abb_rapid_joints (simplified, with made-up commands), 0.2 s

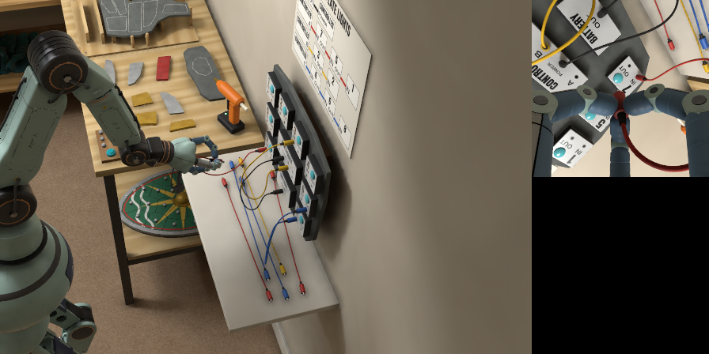R joints -12 17 140 12 -44 -118, 516 77 1043, 88 4 -48, -23 92 -33, 8, tips 0 -12 132, 11 6 131, -10 5 131. Torso joints 304. Base. Camera 168 -1186 2425, 24 63 -74, 95 -31 5
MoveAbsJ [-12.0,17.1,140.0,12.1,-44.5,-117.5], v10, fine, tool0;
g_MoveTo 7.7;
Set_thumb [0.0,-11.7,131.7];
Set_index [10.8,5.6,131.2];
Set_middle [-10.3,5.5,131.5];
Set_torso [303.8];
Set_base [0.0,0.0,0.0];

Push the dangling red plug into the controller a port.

MoveAbsJ [-10.3,22.0,137.1,9.4,-54.4,-131.3], v200, fine, tool0;
g_MoveTo 0.3;
Set_thumb [0.0,3.3,119.8];
Set_index [-9.4,-5.4,114.0];
Set_middle [10.5,-4.7,114.2];
Set_base [-0.1,0.0,0.0];
